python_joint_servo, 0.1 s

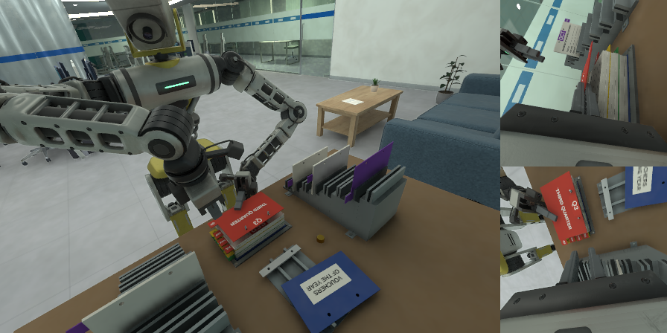R joints 107 32 -112 90 -60 74 -35, 450 -103 228, -17 22 -96, 98 -7 -19, 19. L joints 35 42 -106 109 -88 -50 -144, 338 11 77, 70 -71 0, 0 1 -100, 1. Torso joints 465. Base. Camera 795 -216 544, -71 45 -54, 59 80 -11
right.servo_j([1.859, 0.562, -1.951, 1.577, -1.040, 1.284, -0.612])
right.gripper.move(0.019)
left.servo_j([0.617, 0.735, -1.842, 1.896, -1.531, -0.871, -2.518])
left.gripper.move(0.001)
torso.move(0.465)
base.move(0.000, 0.000, 0.000)

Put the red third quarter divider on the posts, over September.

right.servo_j([1.907, 0.605, -1.968, 1.519, -1.091, 1.371, -0.710])
right.gripper.move(0.022)
left.servo_j([0.616, 0.735, -1.843, 1.895, -1.531, -0.871, -2.518])
left.gripper.move(0.000)
